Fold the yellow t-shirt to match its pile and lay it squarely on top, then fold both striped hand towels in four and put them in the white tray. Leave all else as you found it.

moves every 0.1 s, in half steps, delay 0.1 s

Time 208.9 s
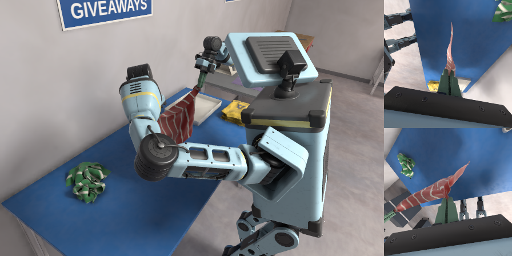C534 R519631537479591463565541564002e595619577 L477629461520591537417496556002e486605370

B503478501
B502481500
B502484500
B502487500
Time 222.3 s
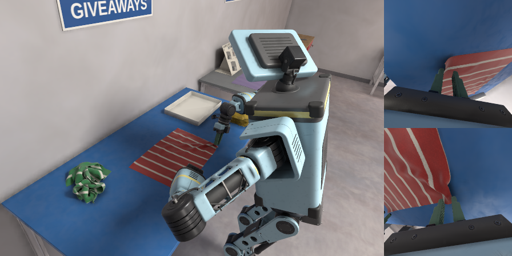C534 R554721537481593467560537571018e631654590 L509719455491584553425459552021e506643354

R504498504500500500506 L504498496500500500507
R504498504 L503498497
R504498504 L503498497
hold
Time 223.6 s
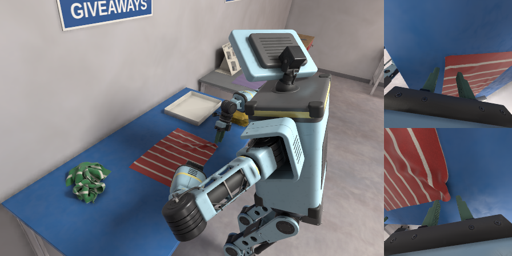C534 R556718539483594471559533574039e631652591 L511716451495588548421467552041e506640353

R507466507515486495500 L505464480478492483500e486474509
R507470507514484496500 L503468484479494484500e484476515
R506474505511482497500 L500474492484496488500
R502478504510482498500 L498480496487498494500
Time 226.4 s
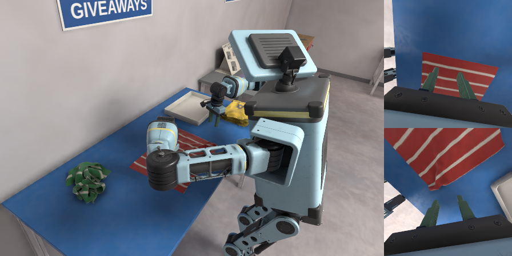C534 R546694550500600500439500579044e610640592 L484694461501600500413501549044e489629383

R496500502500496500500 L495500503499500501500
hold
R500500500
hold
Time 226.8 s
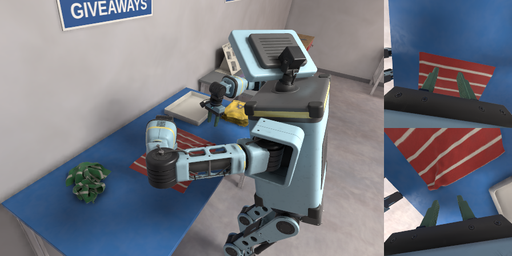C534 R545694550500600500435500576044e610640592 L483694462500600500413500550044e489629385

R500500500 L500502500
R494502500500496500500 L497504503
R486508504500492500503 L493510505500500500503
R475516507500488500500 L489518509
R467524510500482500500e477502490 L485528514
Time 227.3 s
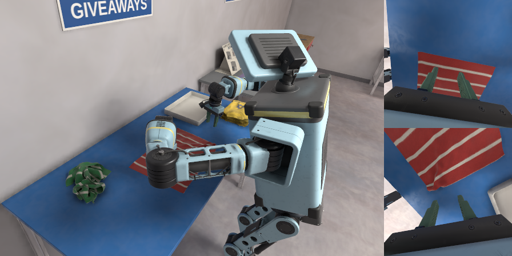C534 R543695551500600500432500574047e609640592 L482696462500600500413500550047e488629385

R457536512500476500500 L481538518
R450546514501474501500 L477546520
R451554513500476500500 L480554520
R457554512500478500503 L481554518501500501503
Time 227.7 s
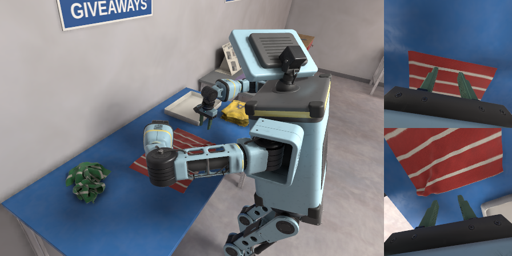C534 R532705554500600500419501559047e601643588 L477706467501600499413501550047e488634392

R467558510501484501500 L485554514
R474560509501488501500 L489554509
R479554505500492500500 L493548507
R486546504500494500500 L495540506e501514517
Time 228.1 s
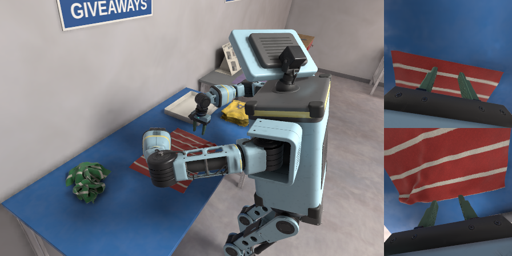C534 R527716556501600500414500551050e597647585 L475716469500600500413500549050e489639395

R493530502 L497526503
R497518500 L499514501
R499508501
R500504500 L500504500
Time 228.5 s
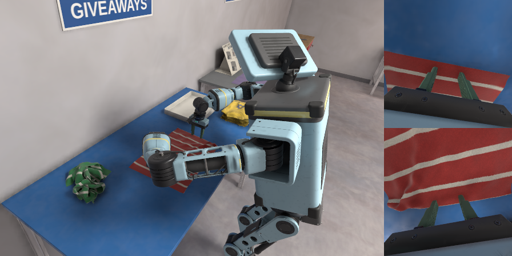C534 R525723556500600500413500550050e596651583 L474721470500600500413500549050e489641397

R500500500
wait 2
R501502499 L500502500
R504504498 L500504500
R503506500 L500506500
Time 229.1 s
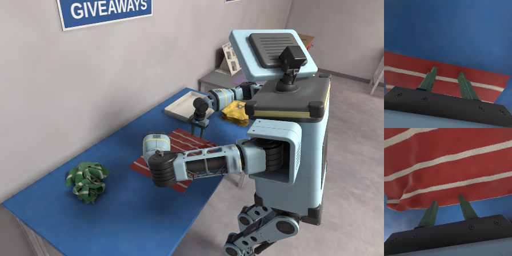C534 R525723556500600500413500550050e596651583 L474722470500600500413500549050e489642397

R500506500 L501508499
R499508499 L501508499
R500506500500500500493 L500506500500500500493
R500504500 L500504500
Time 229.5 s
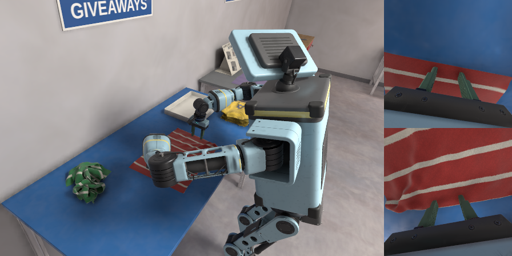C534 R526724556500600500413500550049e596652582 L474723470500600500413500549050e489642398

hold
R500504500 L500502500
R500504500500500500493 L500504500500500500493
hold
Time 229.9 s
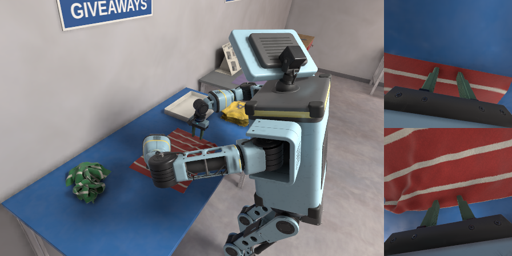C534 R526725556500600500413500550043e596652582 L474724470500600500413500549043e489643398

R500502500500500500493 L500502500500500500492
hold
R500502500 L500504500
R500504500 L500506500
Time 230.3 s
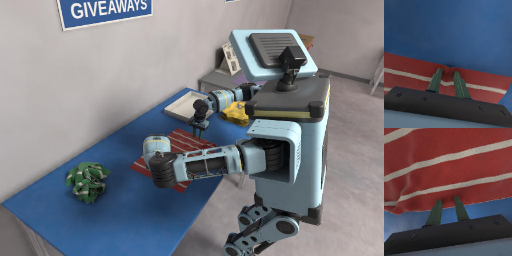C534 R526725556500600500413500550029e596652582 L474724470500600500413500549028e489643398

R500506500500500500493 L500506500500500500490
L500508500499500499490
R499502501 L500508500499500499503
R499504501 L500506500
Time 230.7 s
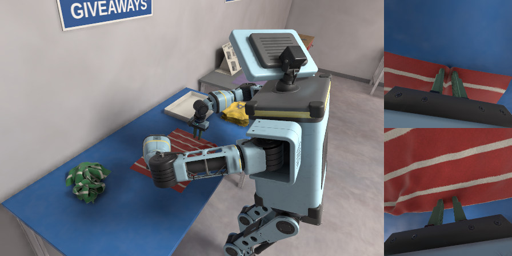C534 R526726556500600500413500550022e596652582 L474724470500600500413500549018e489643398

R500506500 L500506497500500500500
R500506500
hold
hold
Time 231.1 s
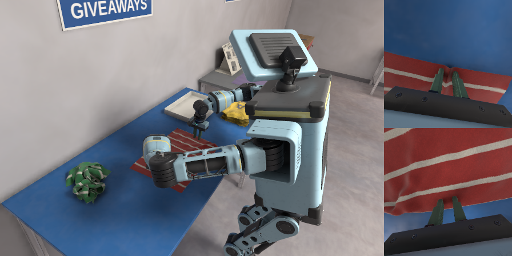C534 R526726556500600500413500550022e596653582 L474724470500600500413500550021e489643398

hold
hold
hold
R500504500
hold
hold
hold
R500506500
hold
hold
hold
L499508499
hold
hold
L500506497
hold
hold
hold
R500504500
L499508499
R500506500
hold
L499506499
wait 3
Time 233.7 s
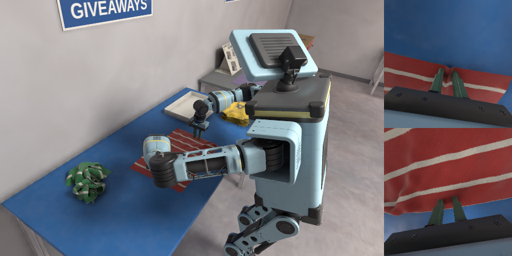C534 R526726556500600500413500550022e596653582 L474724470500600500413500550021e489643398

hold
hold
L500508497
hold
hold
hold
L499506499
R500508500
R500506500
L499508499
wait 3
L500506497
hold
hold
R500506500500500500490 L500508500500500500490
R500506500500500500490 L499508499500500500490
R500506500500500500490
L500506497499500499503
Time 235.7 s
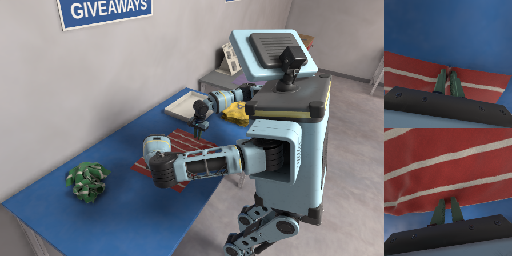C534 R526726556500600500413500550012e596653582 L474724470500600500413500550012e489643398

R499506501500500500496 L500508497499500499496
hold
hold
L500506497500500500503
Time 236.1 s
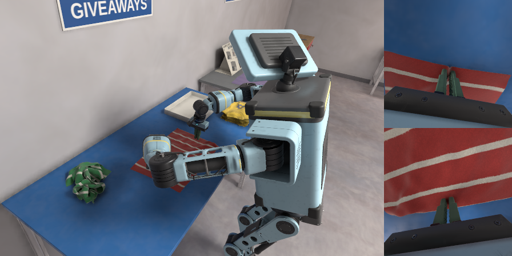C534 R526726556500600500413500550007e595653582 L474724470500600500413500550006e489643398

R500506500500500500495 L500508497500500500495
hold
hold
hold
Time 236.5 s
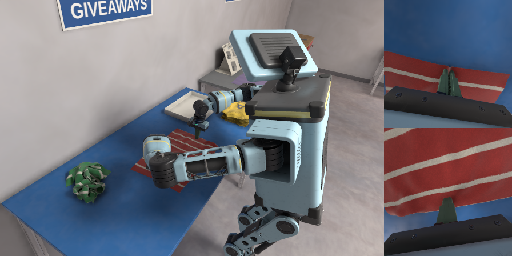C534 R526726556500600500413500550000e595653582 L474724470500600500413500550002e489643398

hold
hold
L499506499
hold
L499508499
hold
hold
hold
hold
R501508501 L499506499
hold
R501506501
L499508499
hold
hold
L499506499
hold
R500508500
hold
R501506501 L499508499
hold
hold
hold
hold
L499506499
hold
hold
hold
L499508499
hold
hold
R500508500
L499506499
hold
R501506501
L500508500
hold
hold
L499506499
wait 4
L499508499
R500508500
hold
hold
R501506501
hold
L499506499
hold
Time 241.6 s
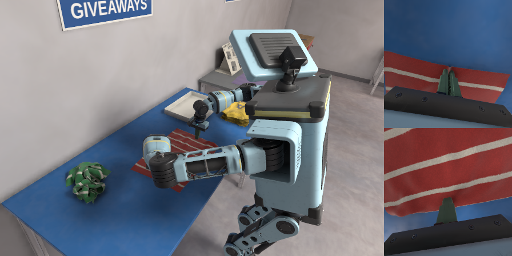C534 R526726556500600500413500549000e596653582 L474724470500600500413500550002e489643398

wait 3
R500502500
R500498500
R499492501
R497486503500500500540
R494486500500500500540
R493492499500500500540
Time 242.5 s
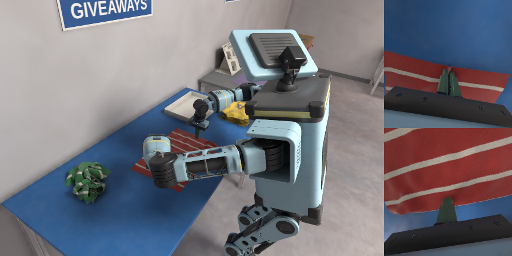C534 R525724556500600500413500550005e595652582 L474724470500600500413500550002e489643398

R496500499500500500540
R497508500500500500530
hold
R500504500
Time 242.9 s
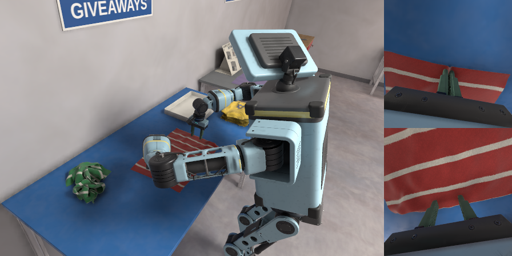C534 R525724556500600500413500550057e595652582 L474724470500600500413500550002e489643398

hold
R500502500
hold
hold
hold
R499502499
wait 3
R499502501
R499506501
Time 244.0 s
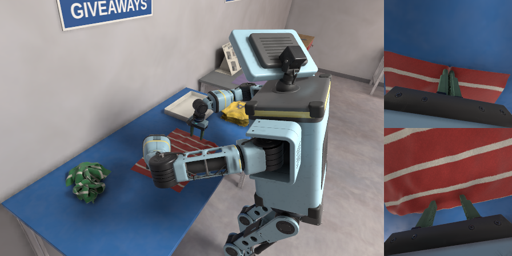C534 R525725556500600500413500550057e595652582 L474724470500600500413500550002e489643398

R500508500
R500510500
R500510500
R499508499
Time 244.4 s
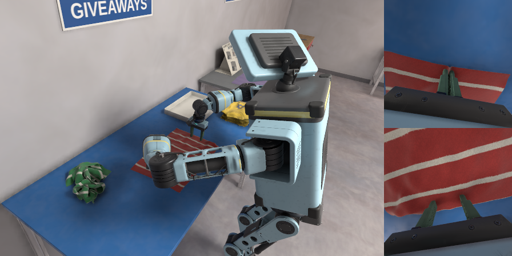C534 R525726556500600500413500550057e595653581 L474724470500600500413500550002e489643398

R500510500500500500497
R500510500500500500509
R500508500500500500494
hold
